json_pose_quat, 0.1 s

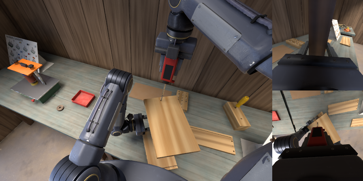R 422 -26 539, 1 0 -100, -17 -98 0, 42. L 406 -23 173, 37 -93 -1, -93 -37 0, 60. Base. Head 12 49. Camera 49 16 840, 64 13 -76, 21 -98 0
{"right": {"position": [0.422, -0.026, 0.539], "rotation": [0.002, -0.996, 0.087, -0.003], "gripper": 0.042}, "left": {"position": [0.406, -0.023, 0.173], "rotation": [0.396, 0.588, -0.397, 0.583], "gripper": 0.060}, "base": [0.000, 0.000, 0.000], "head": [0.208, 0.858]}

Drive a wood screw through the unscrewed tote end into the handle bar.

{"right": {"position": [0.423, -0.026, 0.536], "gripper": 0.032}, "left": {"position": [0.406, -0.023, 0.172], "rotation": [0.400, 0.592, -0.393, 0.579], "gripper": 0.050}}
